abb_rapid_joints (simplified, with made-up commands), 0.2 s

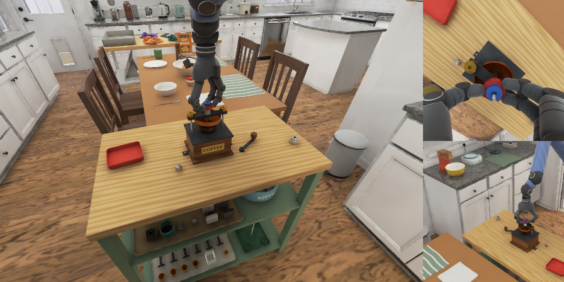R joints 145 4 -146 101 -33 46 -141, 761 -17 193, 0 0 -100, 80 -60 0, 30, tips 0 -28 158, 15 25 160, -15 25 160. Torso joints 497. Base. Head -3 38. Camera 141 -7 526, 79 -3 -62, -4 -100 0
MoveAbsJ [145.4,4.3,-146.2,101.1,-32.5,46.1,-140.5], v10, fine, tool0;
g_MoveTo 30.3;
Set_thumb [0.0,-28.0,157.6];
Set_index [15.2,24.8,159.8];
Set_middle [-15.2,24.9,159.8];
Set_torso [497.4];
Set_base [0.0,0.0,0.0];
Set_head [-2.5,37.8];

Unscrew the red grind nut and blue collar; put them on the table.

MoveAbsJ [145.1,4.9,-145.4,100.8,-33.8,46.2,-144.5], v20, fine, tool0;
g_MoveTo 15.5;
Set_thumb [0.0,-11.7,149.5];
Set_index [15.2,10.1,153.4];
Set_middle [-15.2,10.0,153.4];
Set_base [0.0,0.1,0.0];
Set_head [-2.4,37.9];
